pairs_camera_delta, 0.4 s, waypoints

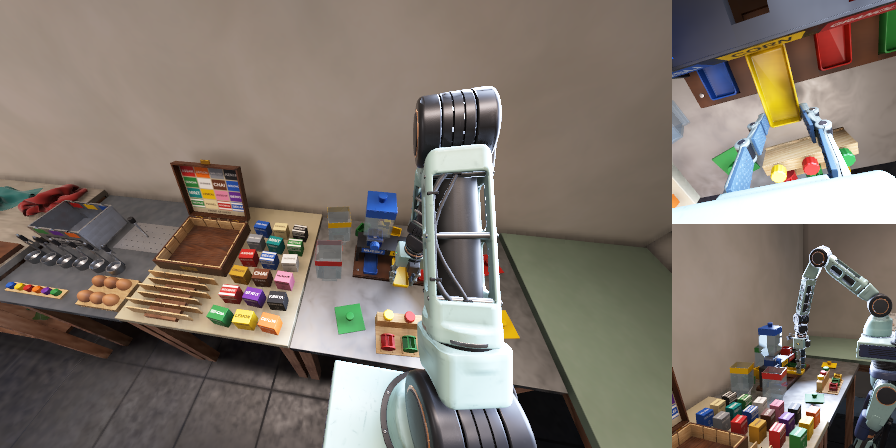R 239 201 815, 0 67 74, 99 10 -9, 55. Base. Camera 832, 0 -68 -74

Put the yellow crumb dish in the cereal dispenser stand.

position x=+8 y=-26 z=+56 rotation rx=+0.5 ry=+0.2 rz=+0.0 grip=-5
